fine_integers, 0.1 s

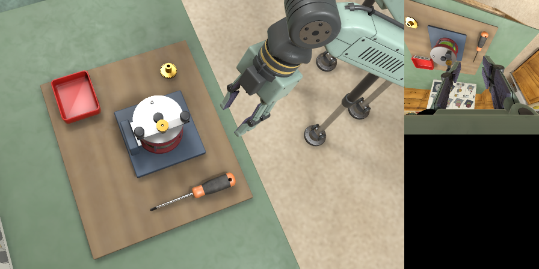R 708 183 1046, 34 6 -94, -13 99 2, 46. Base. Camera 941 377 1752, -21 -25 -95, -88 48 7
70773,18325,104564,-1769,27798,598,4603,0,0,0

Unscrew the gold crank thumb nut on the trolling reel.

74330,15397,104051,3575,27636,1563,4605,11,22,-3
